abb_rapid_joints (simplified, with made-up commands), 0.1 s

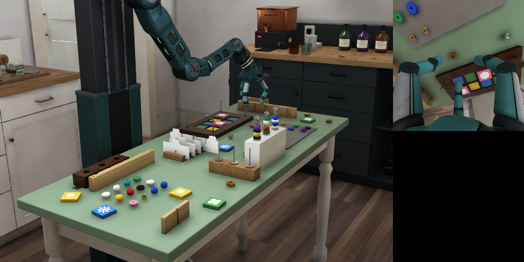R joints -83 29 79 -28 -77 -141, 209 498 120, 3 0 -100, -74 -67 -2, 69, tips 0 -42 152, 37 22 152, -37 21 152. Torso joints 768. Base. Camera 1330 -1225 644, -61 74 -30, 77 63 -2
MoveAbsJ [-82.8,28.9,79.5,-27.5,-77.0,-141.0], v10, fine, tool0;
g_MoveTo 68.7;
Set_thumb [0.0,-42.4,152.1];
Set_index [37.3,21.5,151.9];
Set_middle [-36.7,21.2,152.0];
Set_torso [767.7];
Set_base [0.0,0.0,0.0];

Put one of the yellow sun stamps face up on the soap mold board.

MoveAbsJ [-76.2,28.4,84.5,-27.8,-81.8,-141.8], v400, fine, tool0;
g_MoveTo 69.3;
Set_thumb [0.0,-42.7,152.1];
Set_index [37.5,21.9,152.0];
Set_middle [-36.9,21.6,152.1];
Set_base [-0.1,0.0,0.0];
